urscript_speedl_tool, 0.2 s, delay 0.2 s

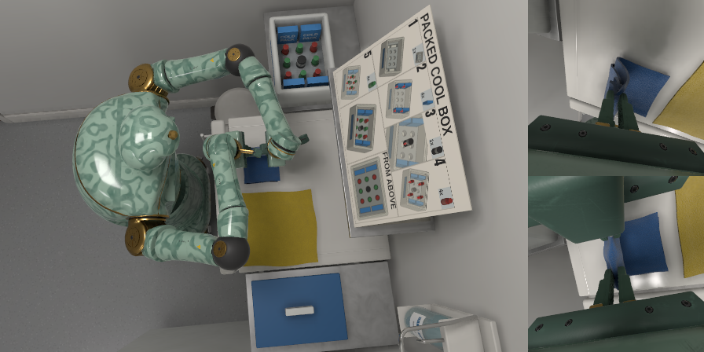R -55 1180 330, 33 92 21, 9 19 -98, 9. L 15 1181 332, -19 96 18, 8 20 -98, 9. Base. Camera 1277, 0 98 21, 100 0 0

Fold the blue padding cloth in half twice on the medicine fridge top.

speedl(in_tool([-0.014, 0.040, 0.026, 0.07, 0.01, 0.02]), a=5) # right
rq_move(242) # right
speedl(in_tool([0.005, 0.040, 0.027, 0.05, 0.00, -0.01]), a=5) # left
rq_move(242) # left
set_base([0.000, 0.000, 0.00])
